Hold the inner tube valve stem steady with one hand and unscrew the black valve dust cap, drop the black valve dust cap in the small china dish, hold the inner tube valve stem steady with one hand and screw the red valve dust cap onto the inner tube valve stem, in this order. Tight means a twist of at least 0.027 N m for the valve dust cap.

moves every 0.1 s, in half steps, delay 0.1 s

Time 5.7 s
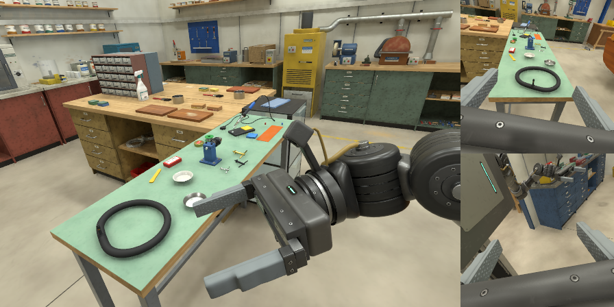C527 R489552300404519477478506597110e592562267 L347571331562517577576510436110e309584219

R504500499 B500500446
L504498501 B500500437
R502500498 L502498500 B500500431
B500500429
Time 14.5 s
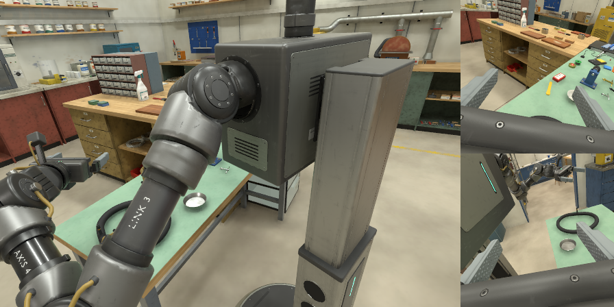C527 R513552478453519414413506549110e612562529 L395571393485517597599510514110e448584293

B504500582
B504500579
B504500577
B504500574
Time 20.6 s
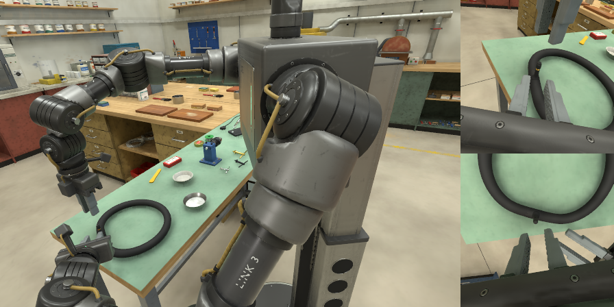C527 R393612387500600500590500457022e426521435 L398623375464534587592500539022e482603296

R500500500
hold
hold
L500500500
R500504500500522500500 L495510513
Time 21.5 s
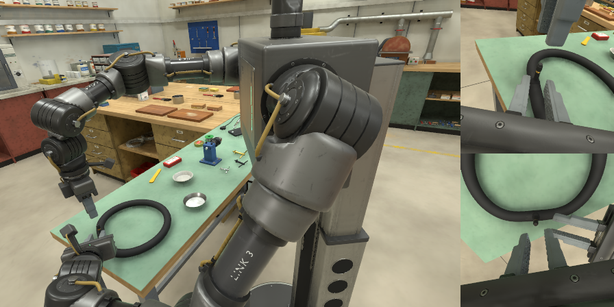C527 R393614388500600500563500423022e426523435 L395629382464532588592499538022e479604301

R499520502500598500500e499526502 L486516533509500504500e483494519
R502516501500580500500 L492508520507500503500e490494509
R502508501500542500500 L498504510e496498500
R499502502 L498500504502500501478e498498495
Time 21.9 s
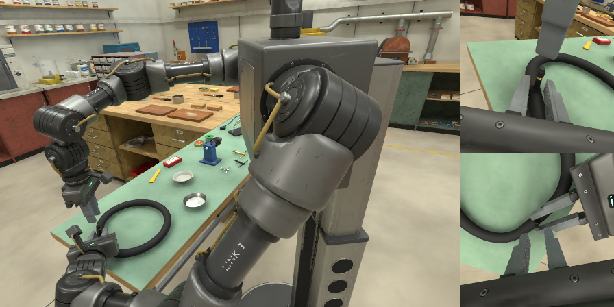C527 R393618388500600500509500400022e426528435 L393632389463526589592499538022e476603306

L500500500e500498496
hold
hold
hold
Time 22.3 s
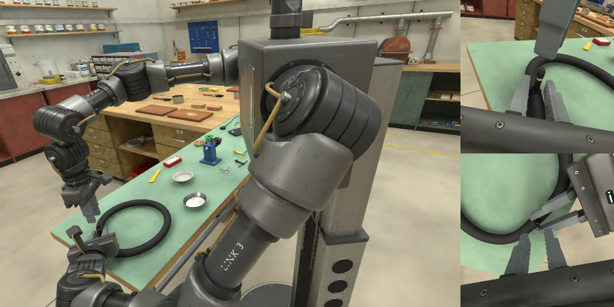C527 R393618388500600500507500400022e426529435 L393632389463525589592499538022e476603306

hold
hold
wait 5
R501498503 L501498503
hold
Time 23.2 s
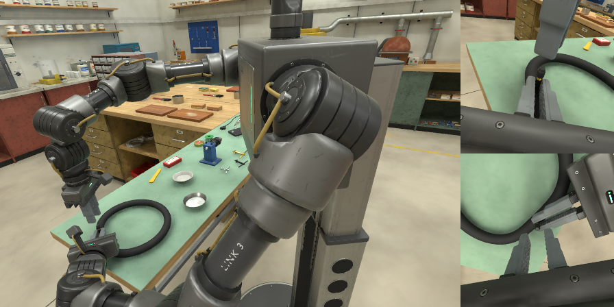C527 R393618388500600500507500400022e426529435 L393632389463526589592499538009e476603306

hold
hold
R500516500500510500495
R501532498500518500500
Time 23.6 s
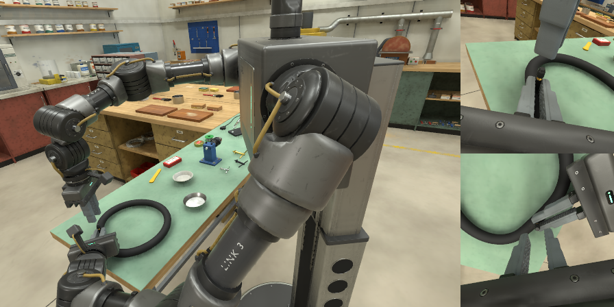C527 R393618388500600500507500400022e425529436 L393632389463526589592499538009e476603306

R503538499500518500500
R500532500500514500500
R500526500
R502518501
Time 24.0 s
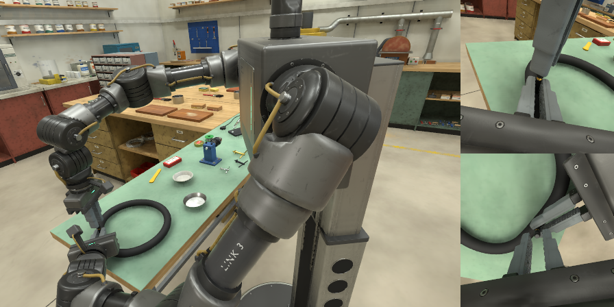C527 R393625388500600500496500400017e426534435 L393632389463526589592499538009e476603306

R502510501
R500504500
hold
R501500498500502500483
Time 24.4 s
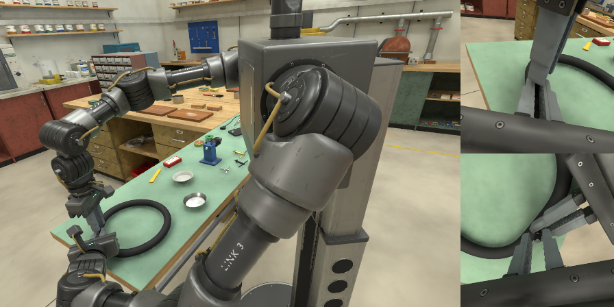C527 R393627389500600500495500400017e426536434 L393632389463526589592499538009e476603306

hold
R500498500
hold
R500498500500492500500
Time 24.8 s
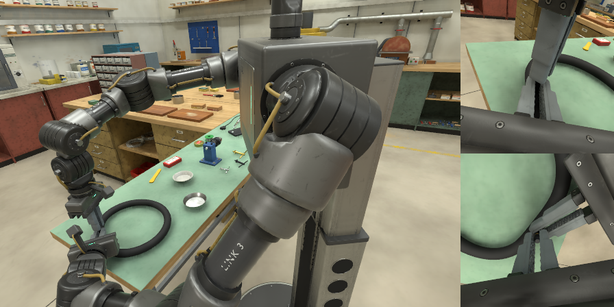C527 R393627388500600500494500400009e426536434 L393632389463526589592499538009e476603306

R500500500500456500500
R500500500500416500500
R500498500499392502500e497470497
R500498500499388502500
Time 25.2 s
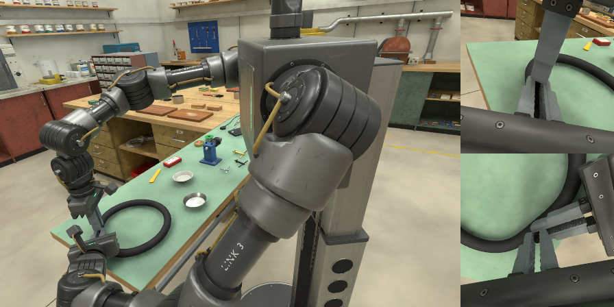C527 R393627388500600500523500403009e426534433 L393632389463526589592499538009e476603306

R500498500500388500500
R500500500500390500500
R500498500500388500500
R500498500500388500500
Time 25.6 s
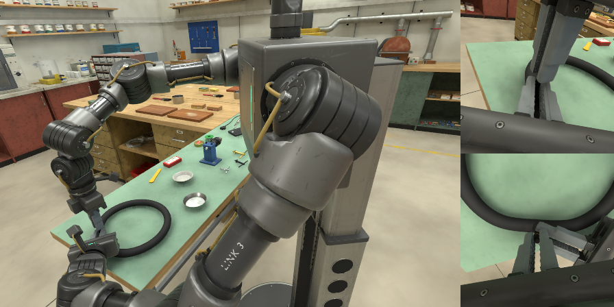C527 R393627388500600500590500457009e426528432 L393632389463526589592499538009e476603306

R501498498500388500500e500490496
R501500498500390500500e499502502 Le500502500
R501500498500390500500e497502501
R500498500500388500500e499496502 Le498490504
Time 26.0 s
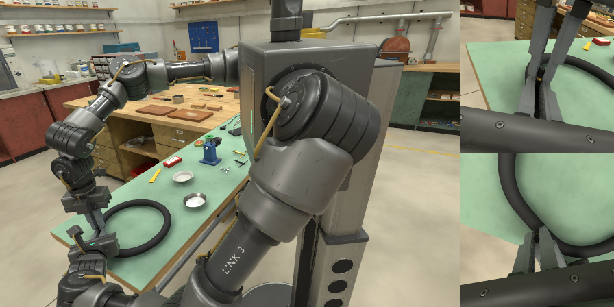C527 R393627388500600501597500524009e427527431 L393632389463525589592499538009e476604305

R502500501498386499500e496502505
R502498501498388499500e500500506
R502502501500388500500e497502501
R500498500500388500500e500498500
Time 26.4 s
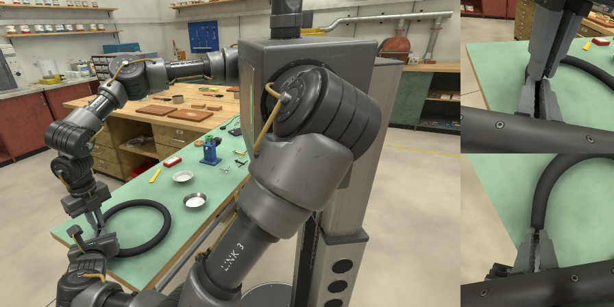C527 R393627388500600500551500586009e427527431 L393632389464526590593499538009e476603306

R501498498500388500500e500498500
R501498498498390499500e498500504
R502498501498388499500e498498506
R502498501498388499500e498498506
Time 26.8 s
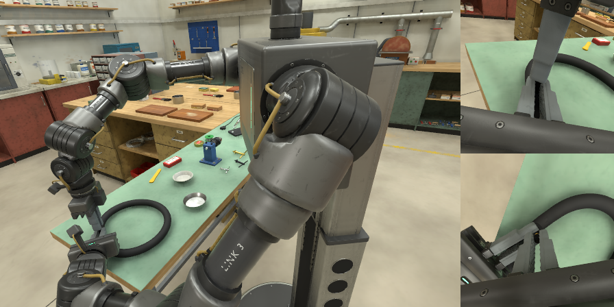C527 R393627388500600501475499597009e427526431 L393632389463526590593499538009e476603306

R502500501500390500500e499500502
R502500501500388500500e499498502
R500498500500388500500e497498501
R500498500500388500500e499500502
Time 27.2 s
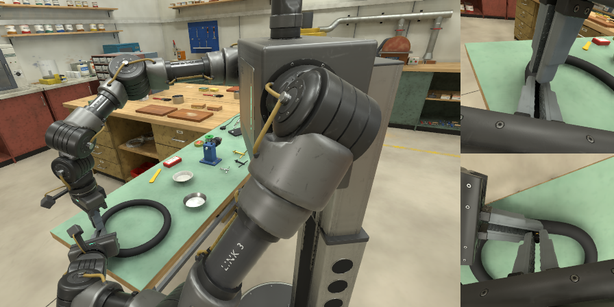C527 R393627388500600500414500551009e427526431 L393632389464526590593499538009e476603306

R502498501500390500500e498500504
R501500503500388500500e498500504
R500500500501388498500e500496496
R500498500501396498500 Le500500500
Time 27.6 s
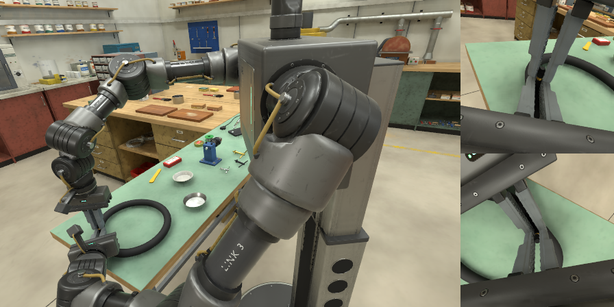C527 R393627388499600500403499475009e426526431 L393632389463526589593500538009e476603306

R502498501500432500500 L500500500500500500500
R500498500500472500500
hold
hold
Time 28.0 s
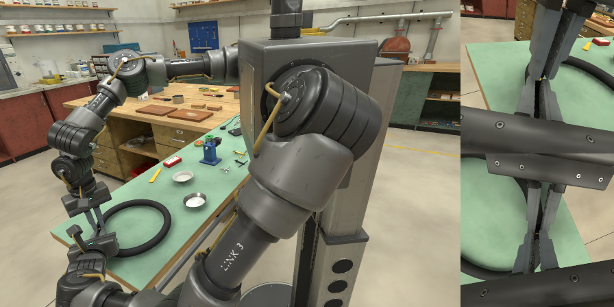C527 R393627388500600500428500431009e427524430 L393632389463526589593499538009e476603306

hold
R500498500500500500515
R502498501500500500508
hold
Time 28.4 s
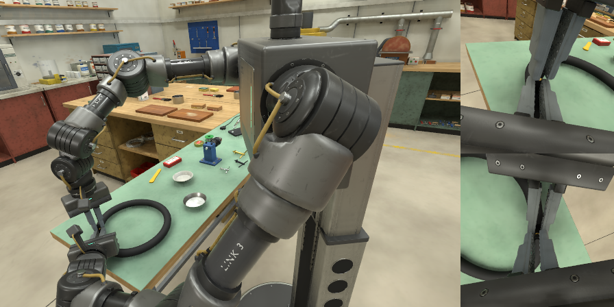C527 R393627388500600500428500431009e427524430 L393632389463526589592499538009e476603306

hold
R500500500500524500500
R500500500500566500500
R500500500500600500500
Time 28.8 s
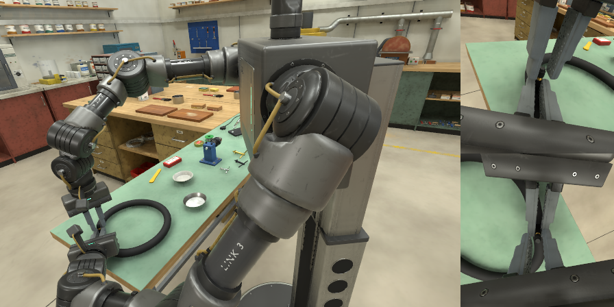C527 R393627388500600500420500440017e427524430 L393632389463526589592499538009e476603306

R500500500500612500500
R500500500500614500500
R500500500500612500500
R500500500500614500500
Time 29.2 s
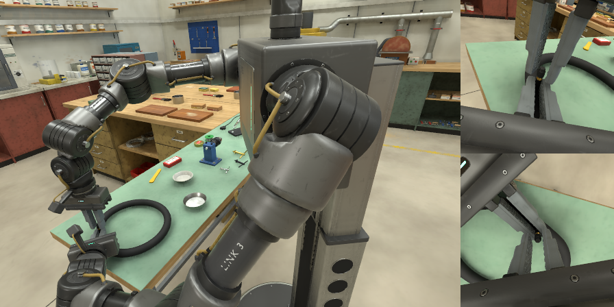C527 R393627388500600500401500513017e426529432 L393632389463526589592499538009e476603306

R502500501500612500500
R502500501500614500500
R500500500500612500500e501510503
R500500500500612500500e499500497
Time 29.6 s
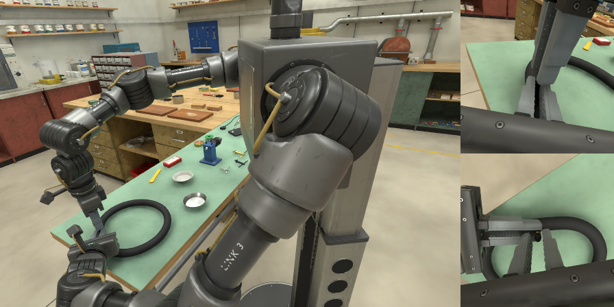C527 R393627388500600500449500586017e426535434 L393632389463526589592499538009e476603306

R500500500502612501500e502498496
R503500499500612500500e498504499
R500500500500614500500e499502497
R499500502500612500500e500498500
